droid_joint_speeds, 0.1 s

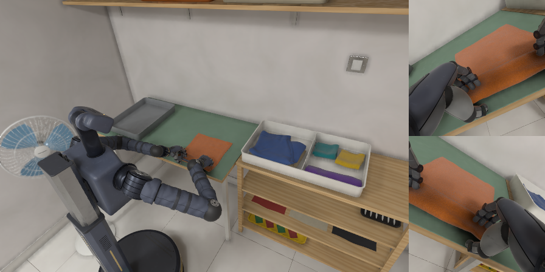R joints 45 54 -66 117 21 -53 68, 543 -158 783, 22 21 -95, 96 11 25, 39, tips 15 20 124, 21 74 125, 4 74 125, -12 75 121, -27 76 109. L joints 53 24 -79 112 6 -85 91, 528 0 783, 26 -16 -95, -96 -12 -24, 39, tips 15 -20 124, 21 -74 125, 4 -74 125, -13 -75 122, -27 -76 109. Torso joints 598. Base. Camera -283 -960 1880, 59 54 -60, 62 -78 -9

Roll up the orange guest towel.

[-0.03, -0.02, 0.02, -0.03, -0.06, 0.07, 0.04, 0.69, 0.000, 0.026, 0.000, 0.000, -0.025, 0.000, 0.000, -0.025, 0.000, 0.000, -0.025, 0.000, 0.000, -0.026, 0.000, 0.00, 0.00, -0.04, -0.04, -0.11, 0.03, 0.00, 0.69, -0.001, -0.026, 0.005, 0.000, 0.020, 0.005, 0.000, 0.026, 0.000, 0.000, 0.030, 0.000, 0.000, 0.021, 0.000, 0.001, 0.000, 0.000, 0.00]
